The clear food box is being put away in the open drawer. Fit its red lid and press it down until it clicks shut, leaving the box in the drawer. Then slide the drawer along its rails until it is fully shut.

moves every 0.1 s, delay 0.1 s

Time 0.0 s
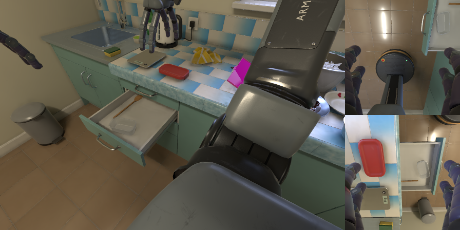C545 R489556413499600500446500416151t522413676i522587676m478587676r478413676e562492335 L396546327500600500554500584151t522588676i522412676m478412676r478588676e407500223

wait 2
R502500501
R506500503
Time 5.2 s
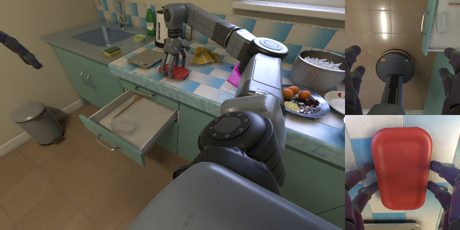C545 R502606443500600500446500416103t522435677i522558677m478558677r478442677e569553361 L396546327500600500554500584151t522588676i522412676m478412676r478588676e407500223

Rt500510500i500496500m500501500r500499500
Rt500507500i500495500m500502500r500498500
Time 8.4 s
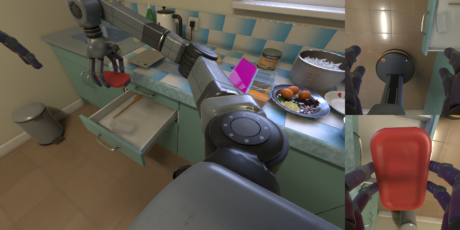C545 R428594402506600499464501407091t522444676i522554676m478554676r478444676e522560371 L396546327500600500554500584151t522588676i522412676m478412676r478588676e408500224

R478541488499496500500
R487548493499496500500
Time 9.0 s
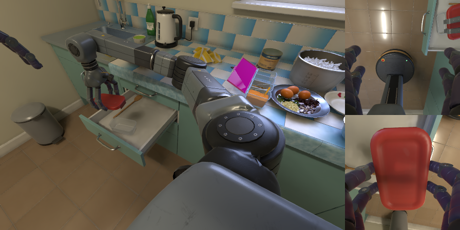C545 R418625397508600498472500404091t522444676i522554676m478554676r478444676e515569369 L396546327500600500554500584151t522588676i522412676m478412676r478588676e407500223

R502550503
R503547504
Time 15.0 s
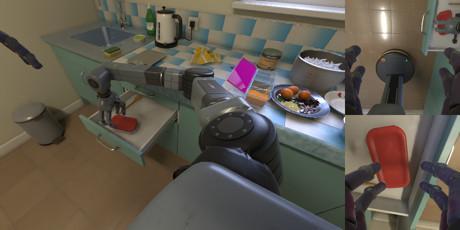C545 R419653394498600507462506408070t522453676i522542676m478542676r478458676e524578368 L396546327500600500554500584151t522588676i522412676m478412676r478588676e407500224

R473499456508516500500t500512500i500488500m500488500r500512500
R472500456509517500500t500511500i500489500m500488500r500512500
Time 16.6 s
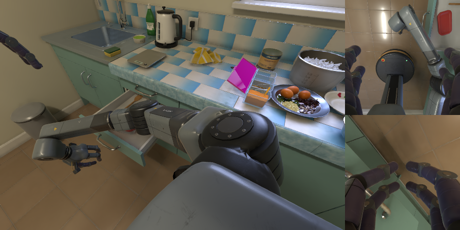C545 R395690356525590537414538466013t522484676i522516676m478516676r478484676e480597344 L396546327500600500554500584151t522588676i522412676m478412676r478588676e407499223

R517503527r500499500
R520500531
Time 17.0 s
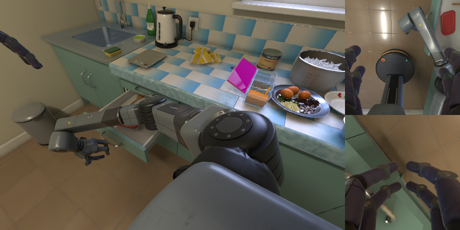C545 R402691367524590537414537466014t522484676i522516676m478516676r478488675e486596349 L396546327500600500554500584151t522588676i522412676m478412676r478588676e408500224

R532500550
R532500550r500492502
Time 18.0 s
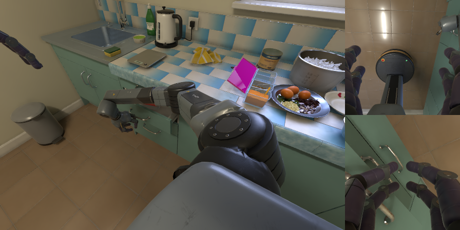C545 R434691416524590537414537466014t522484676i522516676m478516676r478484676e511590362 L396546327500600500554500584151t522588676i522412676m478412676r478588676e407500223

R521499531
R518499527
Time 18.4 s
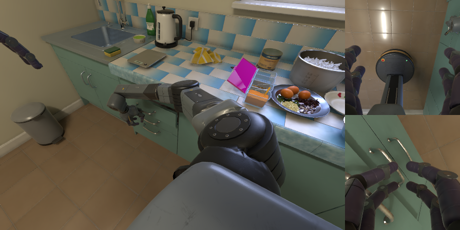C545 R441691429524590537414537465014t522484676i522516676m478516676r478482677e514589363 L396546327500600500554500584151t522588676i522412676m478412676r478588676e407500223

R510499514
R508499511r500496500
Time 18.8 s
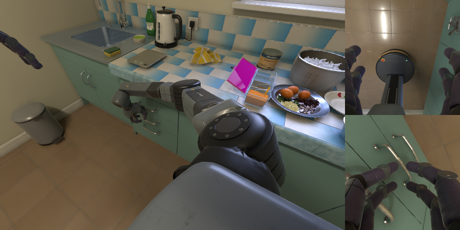C545 R445691434524590537414537466014t522484676i522516676m478516676r478481676e515588364 L396546327500600500554500584151t522588676i522412676m478412676r478588676e407500224

R503500506
hold
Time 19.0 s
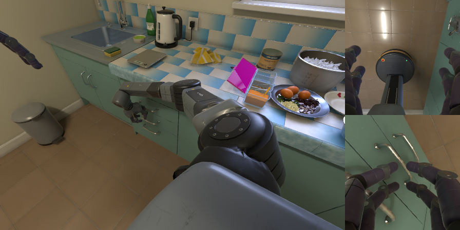C545 R445691434524590537414537466014t522484676i522516676m478516676r478486675e515588364 L396546327500600500554500584151t522588676i522412676m478412676r478588676e407500224

hold
Rr500495502
R501500502
R498500496r500494502
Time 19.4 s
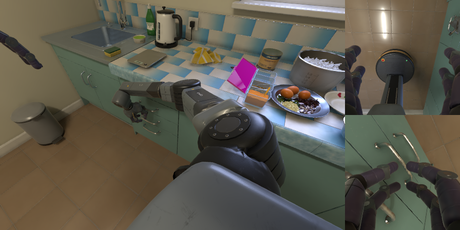C545 R445691435524590537414537466014t522484676i522516676m478516676r478487675e515588364 L396546327500600500554500584151t522588676i522412676m478412676r478588676e407500224

R493499488t500496500i500504500m500504500r500490501
R486498478t500488500i500512500m500513500r500484500
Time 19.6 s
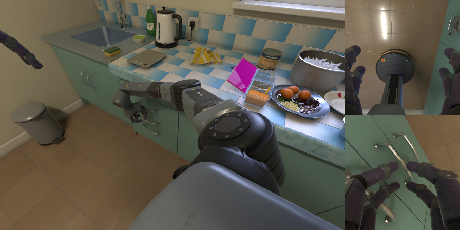C545 R445691434524590537414537466014t522484676i522516676m478516676r478484676e515588364 L396546327500600500554500584151t522588676i522412676m478412676r478588676e407500223

R482495473t500483500i500517500m500518500r500484499
R481492470i500514500m500514500
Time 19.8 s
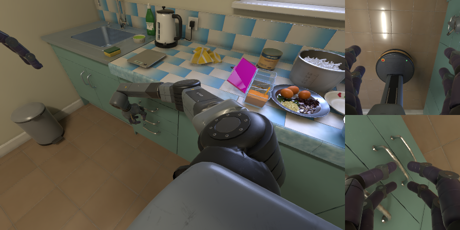C545 R442691429524590537414537466023t522478676i522521676m478521676r478476676e515588363 L396546327500600500554500584151t522588676i522412676m478412676r478588676e407500223

R481489470r500495500
R483488474
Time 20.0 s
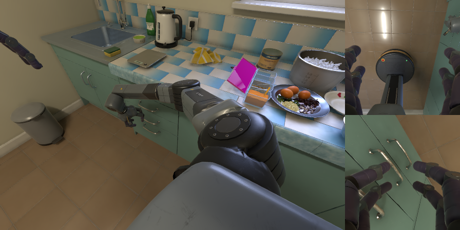C545 R437688421524590537414537465047t522466676i522533676m478533676r478466676e514588363 L396546327500600500554500584151t522588676i522412676m478412676r478588676e407500223

R487489479
R490491485
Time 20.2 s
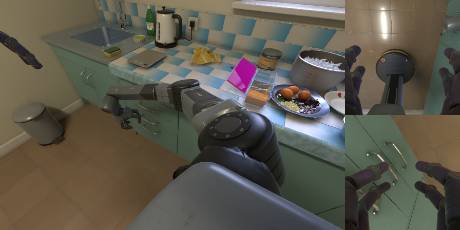C545 R434686417524590537414537465049t522466676i522534676m478534676r478465676e514588363 L396546327500600500554500584151t522588676i522412676m478412676r478588676e407500223

R493493490
R497497495
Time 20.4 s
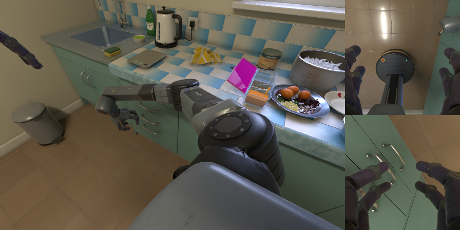C545 R432684413524590537414537465050t522466676i522534676m478534676r478465676e513588364 L396546327500600500554500584151t522588676i522412676m478412676r478588676e407500223

R499499498
hold
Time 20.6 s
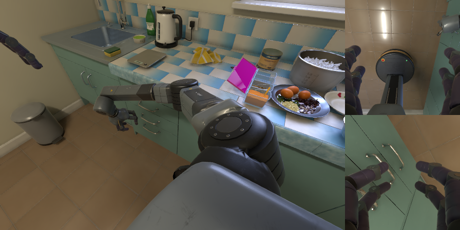C545 R431683412524590537414537465050t522466676i522534676m478534676r478465676e513587363 L396546327500600500554500584151t522588676i522412676m478412676r478588676e407500223

hold
hold
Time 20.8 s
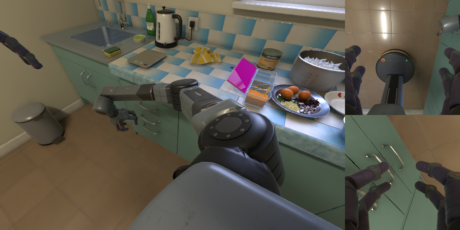C545 R431683412524590537414537465050t522466676i522534676m478534676r478465676e513587363 L396546327500600500554500584151t522588676i522412676m478412676r478588676e407500223

hold
hold
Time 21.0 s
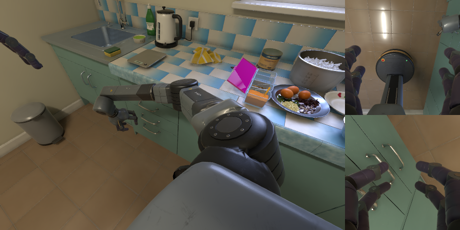C545 R431683412524590537414537465050t522466676i522534676m478534676r478465676e513587363 L396546327500600500554500584151t522588676i522412676m478412676r478588676e407500223

hold
hold
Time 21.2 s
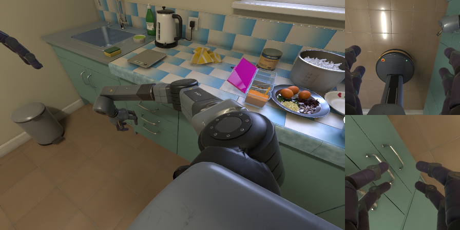C545 R431683412524590537414537465050t522466676i522534676m478534676r478465676e513587363 L396546327500600500554500584151t522588676i522412676m478412676r478588676e407500223

hold
hold
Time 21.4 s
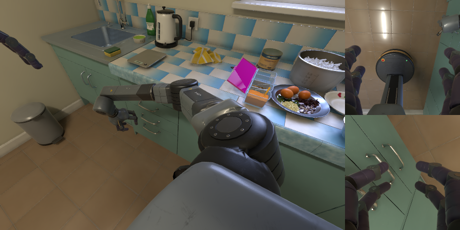C545 R431683412524590537414537465050t522466676i522534676m478534676r478465676e513587363 L396546327500600500554500584151t522588676i522412676m478412676r478588676e407500223

done
